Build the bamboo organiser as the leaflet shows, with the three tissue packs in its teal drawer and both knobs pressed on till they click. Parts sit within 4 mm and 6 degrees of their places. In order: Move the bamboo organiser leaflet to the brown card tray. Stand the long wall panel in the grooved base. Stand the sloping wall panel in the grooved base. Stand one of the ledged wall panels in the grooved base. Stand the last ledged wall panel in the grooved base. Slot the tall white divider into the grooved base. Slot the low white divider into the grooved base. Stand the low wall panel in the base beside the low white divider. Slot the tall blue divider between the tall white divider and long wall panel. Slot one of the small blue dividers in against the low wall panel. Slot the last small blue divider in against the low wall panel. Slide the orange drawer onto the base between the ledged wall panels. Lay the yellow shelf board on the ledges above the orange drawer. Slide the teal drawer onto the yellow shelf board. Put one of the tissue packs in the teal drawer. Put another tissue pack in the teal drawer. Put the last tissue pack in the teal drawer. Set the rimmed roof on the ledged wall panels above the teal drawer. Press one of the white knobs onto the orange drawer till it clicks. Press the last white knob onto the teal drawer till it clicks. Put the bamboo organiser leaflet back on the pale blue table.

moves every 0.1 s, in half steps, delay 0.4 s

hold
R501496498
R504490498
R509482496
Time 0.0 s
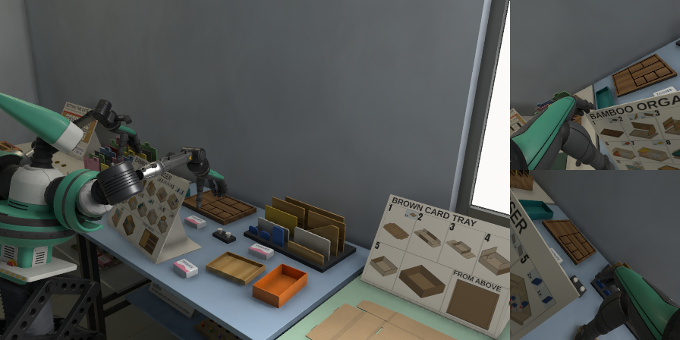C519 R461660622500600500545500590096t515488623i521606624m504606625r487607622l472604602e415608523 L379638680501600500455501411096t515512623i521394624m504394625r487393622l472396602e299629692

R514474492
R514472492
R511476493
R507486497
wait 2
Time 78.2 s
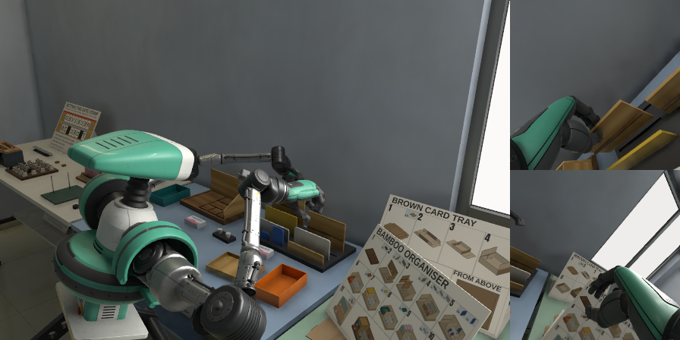C519 R540627524543587525575450544020t515530625i524564626m506565625r490540566l478539559e493636425 L536667661484595528428508431001t515462624i523446626m506445625r490457556l478458551e440631628

L498472466504546499500
L499484463504550499500
L499488460504552499500
L499488460503554500500
L498488458503554500500
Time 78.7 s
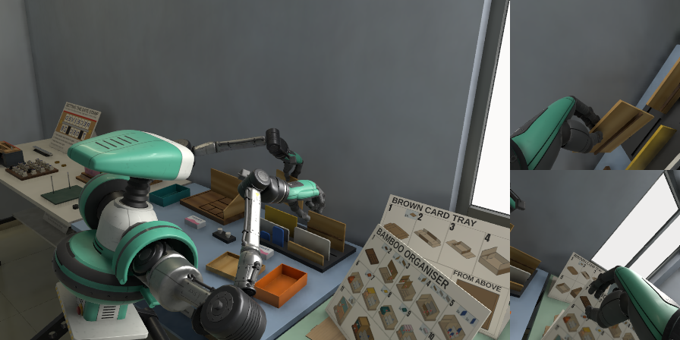C519 R539627524543587525575450544020t515530625i524564626m506565625r490540566l478539559e493636425 L536651657491594532415509449001t515462624i523446626m506445625r490457556l478458551e436624630

L499488460504554499500e474506518
L499490460504554499500e478504515
L500488462504554499500
L499490460503554500500
L499488463502554499500
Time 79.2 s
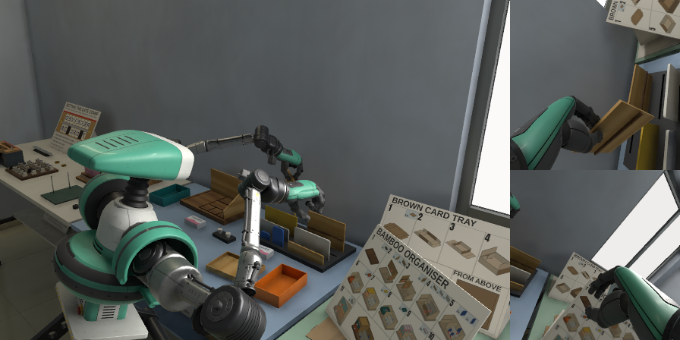C519 R539627524543587525575450544020t515530625i524564626m506565625r490540566l478539559e492636425 L537648647507592538401511492001t515462624i523446626m506445625r490457556l478458551e428625637

L499488463502554499500
L499488463504554499500
L500488462504554499500
L500488462504554499500
L501490463504552499500
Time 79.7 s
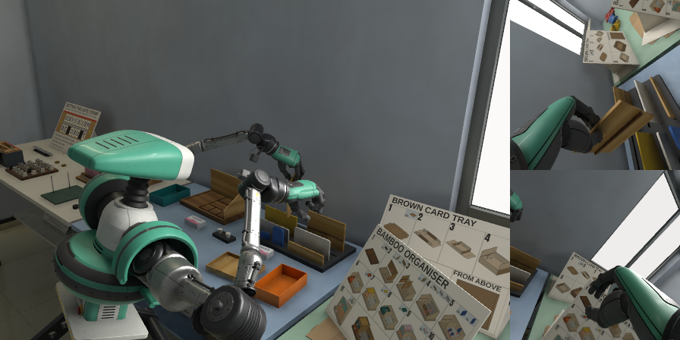C519 R540627524543587525575450544020t515530625i524564626m506565625r490540566l478539559e493636425 L537645637525591534409511539001t515462624i523446626m506445625r490457556l478458551e424628640

L501490466504550499500e526500485
L500490472503544500500
L500490477503536500500
L499494483503524500500
L501496489502516499500
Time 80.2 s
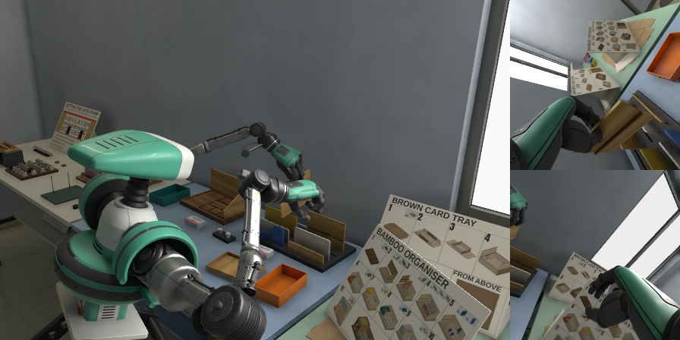C519 R539627524543587525575450544020t515530625i524564626m506565625r490540566l478539559e493636425 L538643628538589524432509573001t515462624i523446626m506445625r490457556l478458551e428632638

L501496494500508500500
hold
hold
hold
B500501500
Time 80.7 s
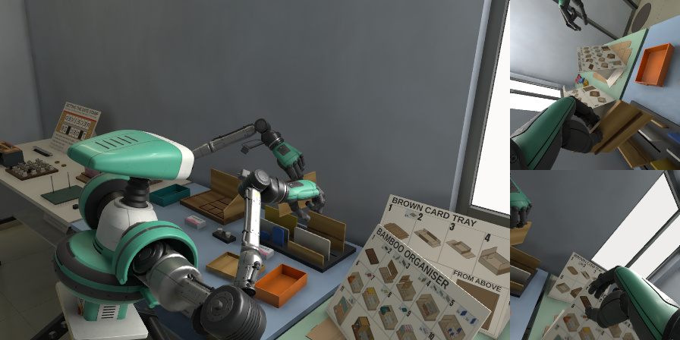C519 R539627524543587525575450544020t515530625i524564626m506565625r490540566l478539559e492636425 L539642622544589514456507590001t515462624i523446626m506445625r490457556l478458551e433631635

B498507504
B496519511
B493533519
L490498510 B490544525
B487551529
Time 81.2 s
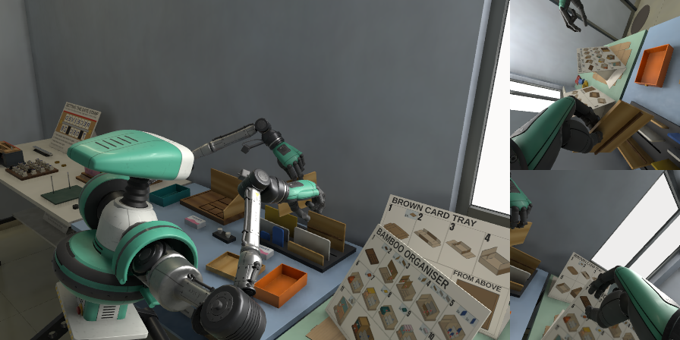C519 R539627524543587525575450544020t515530625i524564626m506565625r490540566l478539559e492636425 L539641622544589514456507590001t515462624i523446626m506445625r490457556l478458551e433631635

B487553530
B488551529
B489545526
B492535521
Lt500487495 B495522513
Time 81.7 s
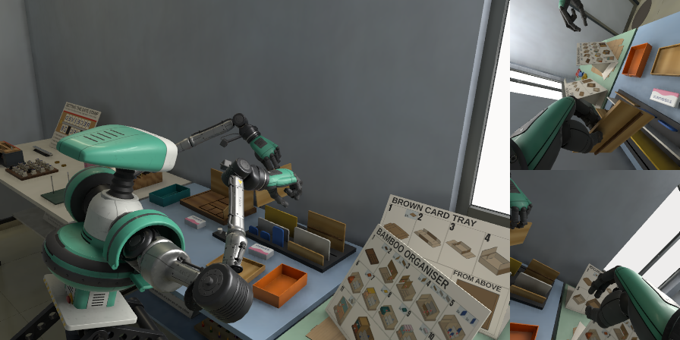C519 R524627550541587528571451550020t515530625i524564626m506565625r490540566l478539559e486636444 L516642647542589518449507586001t515462624i523446626m506445625r490457556l478458551e413631649

B498512507
B500514508
B502527516
B502542525
B502553532
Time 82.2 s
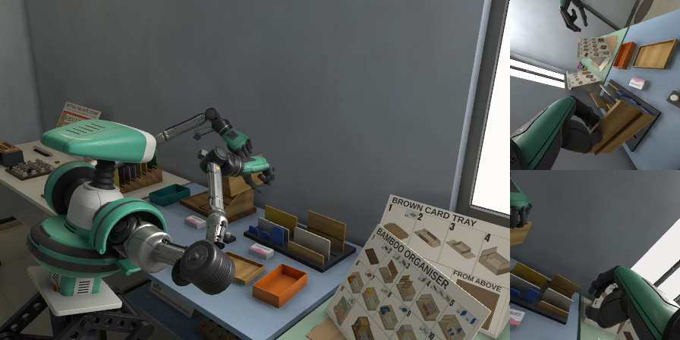C519 R508627572539587531567450555020t515530625i524564626m506565625r490540566l478539559e478636465 L492641669541589520443508582001t514462624i523446625m506445625r490457556l478458551e388631664

B502558536
B503557535
B502550530
B502538523
B501523514
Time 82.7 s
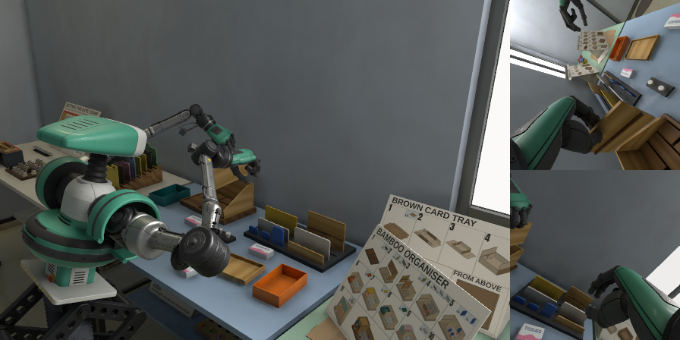C519 R495627597536587534563451560020t515530625i524564626m506565625r490540566l478539559e473636485 L472642692539589524437507577001t514462624i523446625m506445625r490457556l478458551e370631677

hold
hold
hold
hold
hold
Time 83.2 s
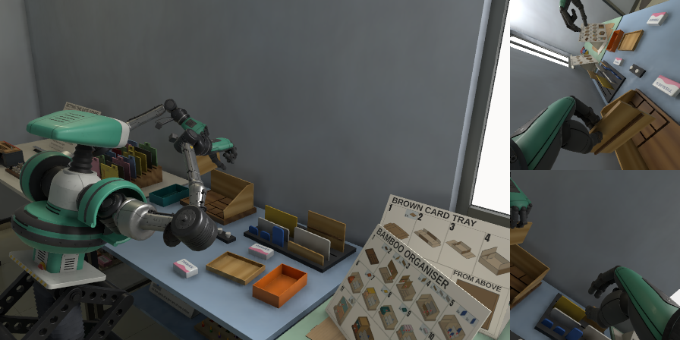C519 R478627623534587536558451565020t515530625i524564626m506565625r490540566l478539559e464636512 L447642716538589526431508572001t514462624i523446625m506445625r490457556l478458551e344631694

hold
hold
hold
L502506499
L504516499
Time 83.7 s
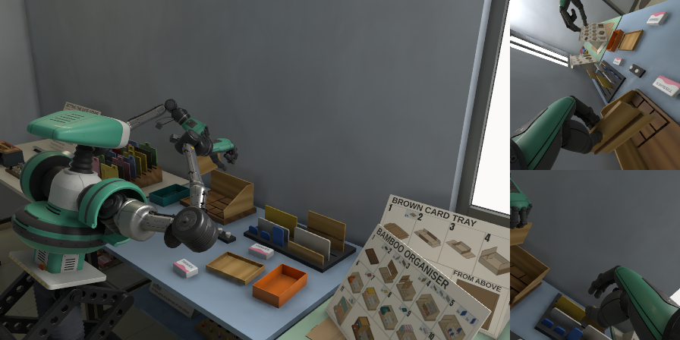C519 R478627622533587537558450565020t515530625i524564626m506565625r490540566l478539559e464636513 L448641715537589527431507572001t514462624i523446625m506445625r490457556l478458551e344631695

L506532498502500499500
L506544498
L506562500
L506572498
L502578499t502486496
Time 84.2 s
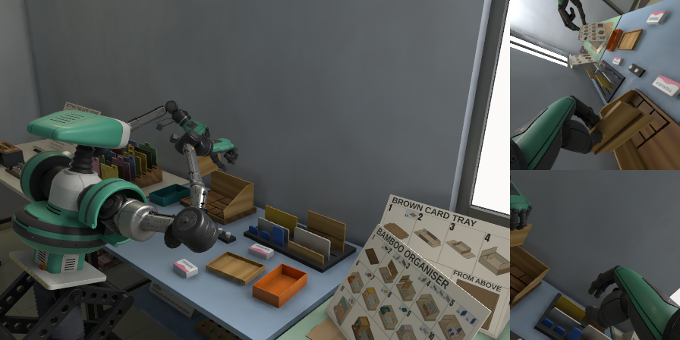C519 R479627621533587537558450565020t515530625i524564626m506565625r490540566l478539559e464636513 L448643715537589527431507572001t514462624i523446625m506445625r490457556l478458551e344632695

L500572500499500498500e481532507
L498558501
L499544498
L499528498
L499516498
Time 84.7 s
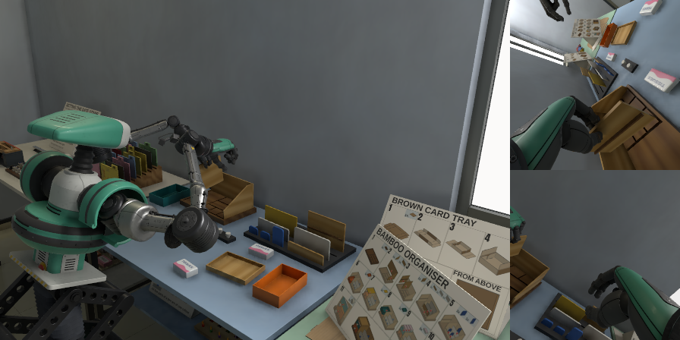C519 R479627622533587537558451565020t515530625i524564626m506565625r490540566l478539559e464636513 L450661715537589528431507572001t514462624i523446625m506445625r490457556l478458551e342640696

L499506498
hold
hold
hold
hold
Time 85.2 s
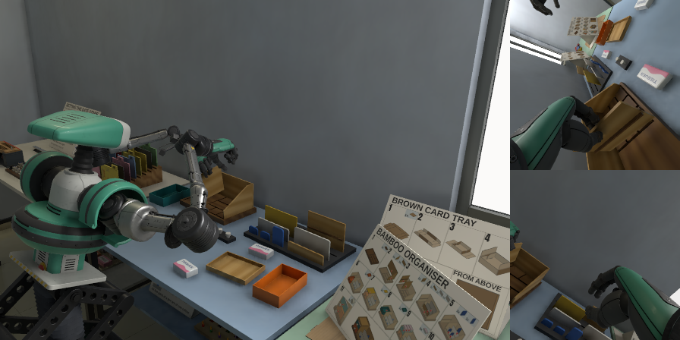C519 R479627622533587537558450565020t515530625i524564626m506565625r490540566l478539559e464636513 L450669714538588528431507572001t514462625i523446625m506445625r490457556l478458551e339645697

hold
L498498501
hold
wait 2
L501502502
L504504505
